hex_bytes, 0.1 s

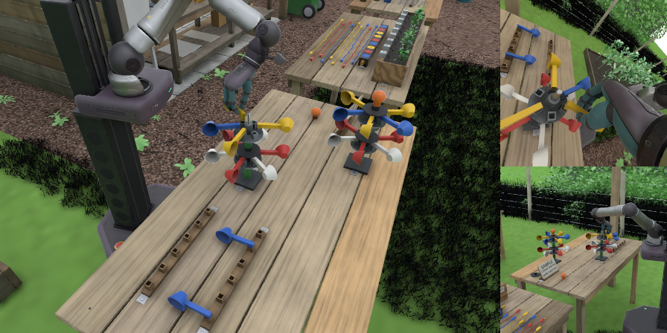R -26 567 920, 0 100 -4, -83 -2 -55, 7, tips 15 35 124, 23 57 125, 6 57 125, -10 43 56, -22 42 51. Base. Camera 827, 1 66 75, 100 -2 0

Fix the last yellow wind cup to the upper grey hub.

8077FA838800800800FFF800800800800800800800800800800800800800800800800800800
